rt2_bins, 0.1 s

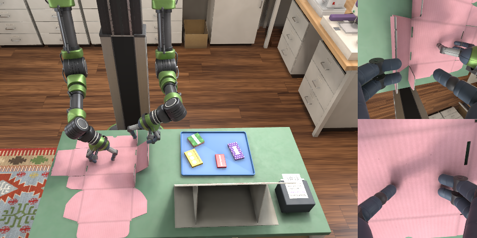R 539 -39 865, 1 0 -100, 0 -100 0, 65, tips 0 -42 141, 12 40 141, -12 39 142. L 539 149 1005, 1 -38 -93, 1 -93 38, 44, tips 0 31 130, 12 -30 131, -12 -30 131. Base. Camera 1308 270 1971, -68 4 -74, 4 100 1

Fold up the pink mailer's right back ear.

0 130 122 140 130 127 128 162 128 129 135 128 131 136 128 131 136 131 113 125 143 128 128 129 128 128 128 128 128 128 128 128 128 128 128 128
